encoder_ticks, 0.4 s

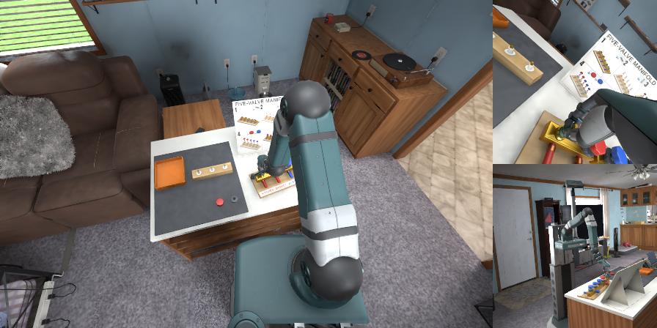R joints -10 52 122 -31 0, 529 96 910, 0 0 -100, 99 17 0, 4, tips 16 37 124, 24 53 125, 7 58 125. Torso joints 801. Base. Head 0 56. Camera 12 173 1744, 56 0 -83, 0 -100 0
1937,2641,3436,1693,2049,4,16,37,124,24,53,125,7,58,125,801,0,0,2048,2047,2687

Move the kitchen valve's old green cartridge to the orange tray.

1906,2539,3469,1762,2050,0,16,48,120,22,48,124,6,52,123,800,0,0,2048,2046,2687
